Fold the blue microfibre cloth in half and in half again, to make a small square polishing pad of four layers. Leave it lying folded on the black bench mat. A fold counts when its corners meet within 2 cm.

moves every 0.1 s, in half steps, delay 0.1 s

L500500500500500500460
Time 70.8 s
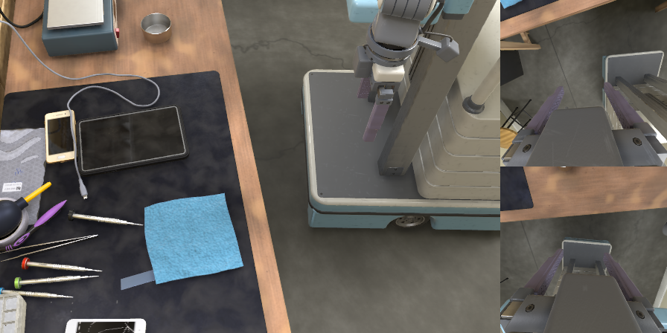C557 R508657492500600500501500600080e550549532 L552664384500600500501500600080e565548434

L488500495499504498460
L470502486499508498460
L443506473497516495481
L418510459495522494500
L399512449494528492500
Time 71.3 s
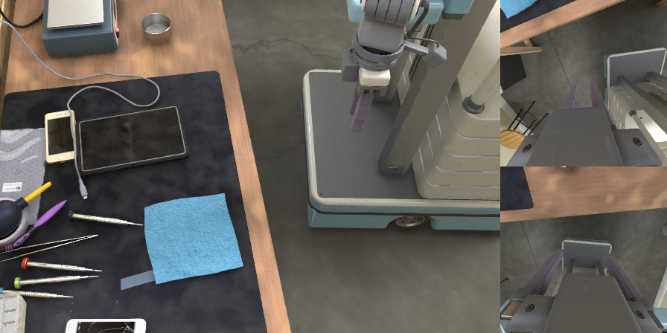C557 R508657492500600500501500600080e550549532 L544665380503600498509501600025e561550430

L387514444494532492500
L382516442493536490500
L382518442491538491500
L382520442490540489500
L382524442490540489500
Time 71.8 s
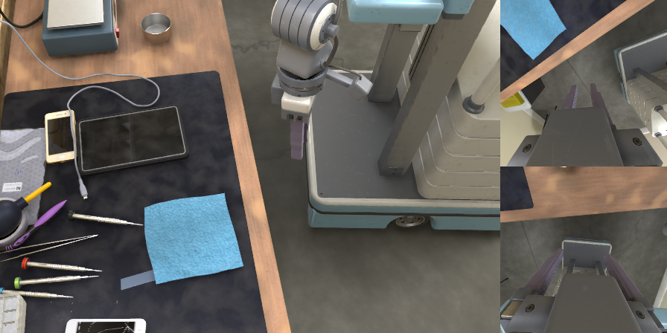C557 R508657492500600500501500600080e550549532 L519668368509599491535505594025e545559421

L382526442490542489500
L385528443490542489500
L390530444490544489500
L395532449490544489500
L401534452490544489500
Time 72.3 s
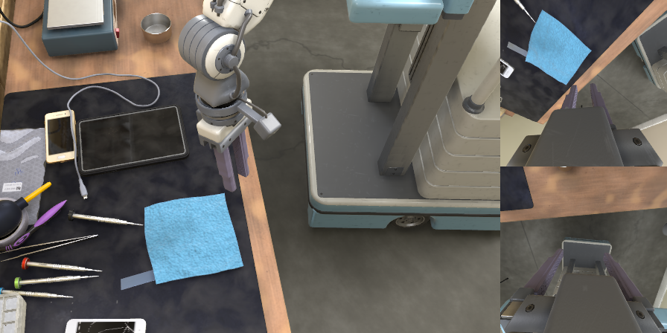C557 R508657492500600500501500600080e550549532 L494674355513597481563506578025e528574413

L406534454490544489500
L413538457490544489500
L420540458489544488500
L426542462489544488500
L431542466489544488500
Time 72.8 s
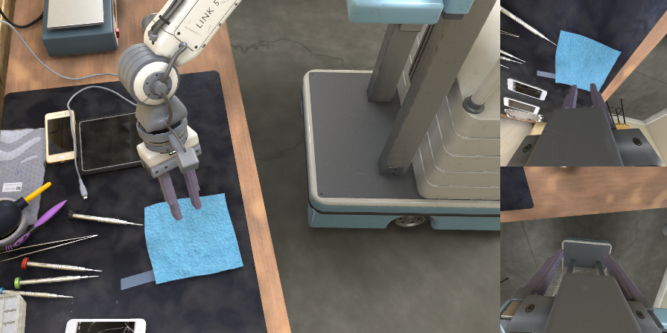C557 R508657492500600500501500600080e550549532 L476683346514594470585504552025e516592410

L439542469490544489500
L445542472490542489500
L455540478493536490500
L467532483494530492500
L479522490495520496500
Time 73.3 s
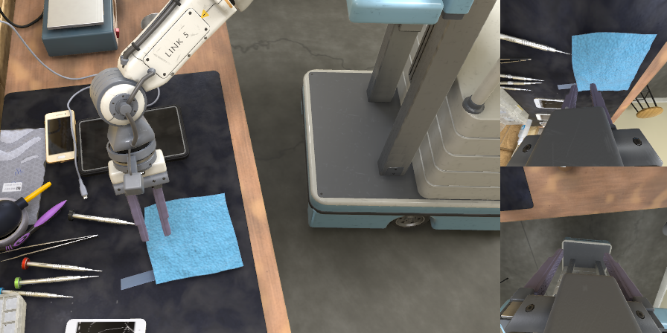C557 R508657492500600500501500600080e550549532 L464691341512591461597499526025e510607409

L488510495
hold
hold
hold
L501502502
L500518504
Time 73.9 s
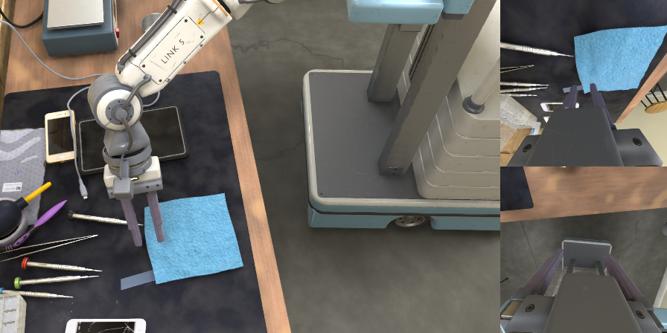C557 R508657492500600500501500600080e550549532 L463693340510591459598498521025e509609410

L499534507500498500500
L499546507
L500544504
L501536502500498500500
L500526500
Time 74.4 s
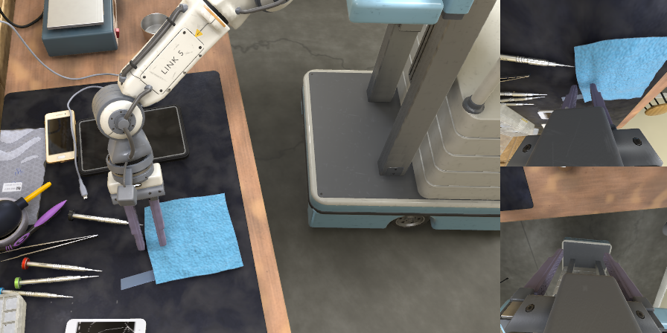C557 R508657492500600500501500600080e550549532 L463701341511591459597498522025e508614409

L500516500
hold
hold
L503510501
L505508502500500500497
L508506503500500500497
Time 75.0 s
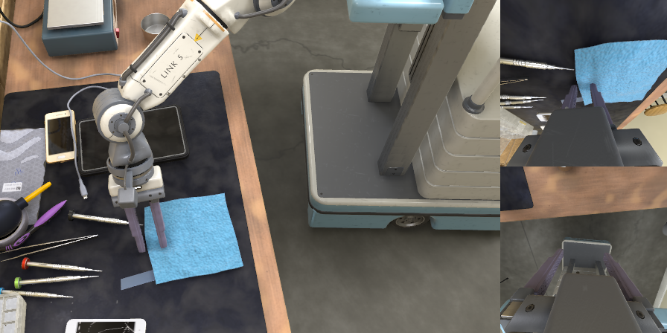C557 R508657492500600500501500600080e550549532 L463701341511590459597498523025e508615409

L508506503501500502497
L508508503501500502497
L511508503502500499497
L511508503502500499497
L511508503502500499497
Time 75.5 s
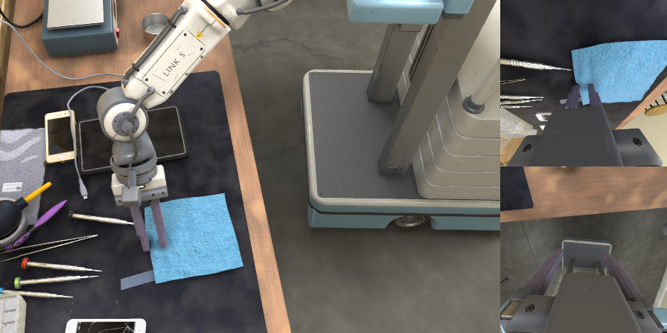C557 R508657492500600500501500600080e550549532 L464701341511590459597498522016e509612409

L510508502502500499497
L508508503502500499497
L507508501502498499497
L505508502
L503508501500500500497
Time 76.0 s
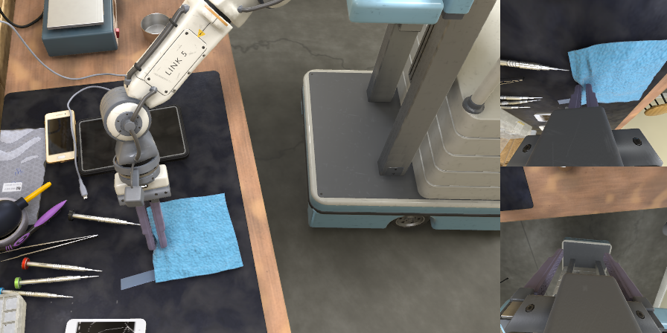C557 R508657492500600500501500600080e550549532 L465701341511590459597498522008e509611409

L503508501500500500500
L503508501500500500505
hold
L503508501502500499497
L505508502502500499497
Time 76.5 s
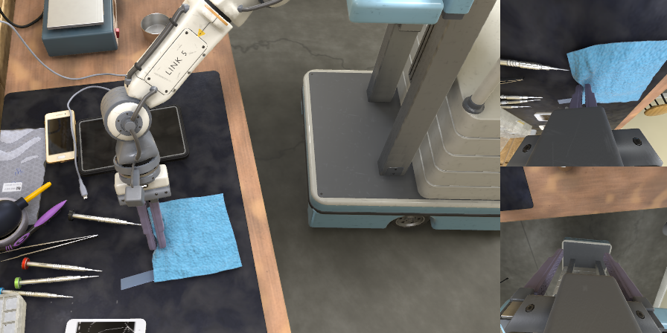C557 R508657492500600500501500600080e550549532 L465701341511590458597499522004e509611409

hold
hold
L505508502
L505508502502500499506
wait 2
L507496501503500505500
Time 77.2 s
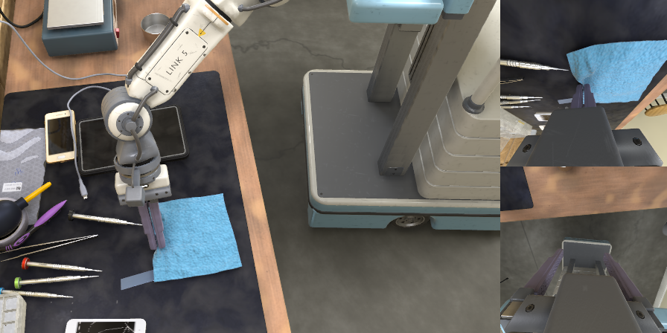C557 R508657492500600500501500600080e550549532 L465701341510590459598499522002e509610409

L510486502502502512500
L513474502501504524500
L513466504500506534500
L516466505501506540500
L519470506501504545500
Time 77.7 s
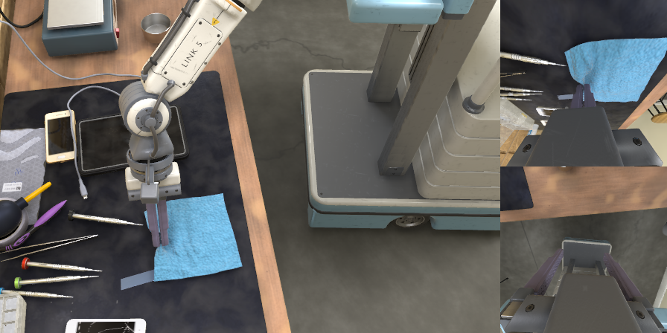C557 R508657492500600500501500600080e550549532 L467697342496591459597513520002e516595408

L522474507499502546500
L524480508497502547500
L527484509495500547500
L531488508494498546500
L534494509492496545500
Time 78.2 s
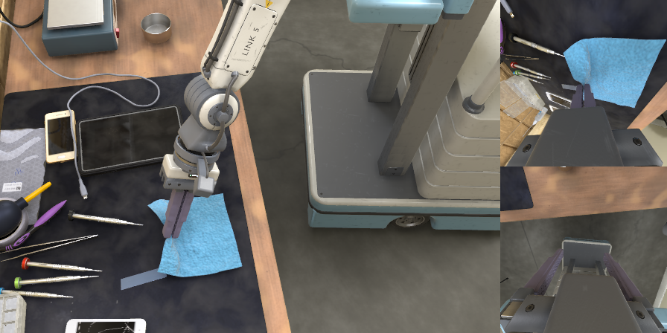C557 R508657492500600500501500600080e550549532 L472693343465584458587546518002e527583406

L537500510490496546500
L539504509490494546500
L542508512487494545500
L543512514487494545500
L547514512486494543500
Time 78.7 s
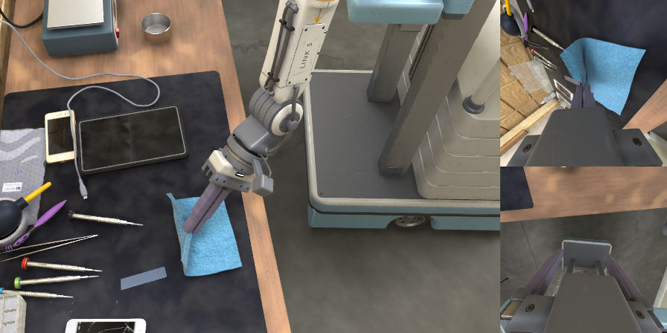C557 R508657492500600500501500600080e550549532 L481693346442565450567573516002e534585400

L547516512485494537500
L547516512488492529500
L544516511490494516500
L538514507492494506500
L525510505
